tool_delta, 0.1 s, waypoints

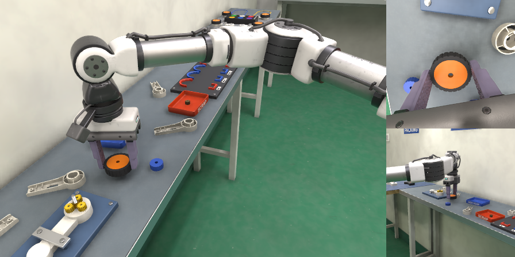R -171 389 452, 0 100 0, -100 0 4, 57. Camera 424, -2 56 83, 100 3 0

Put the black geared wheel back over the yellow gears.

R544516457500500500490
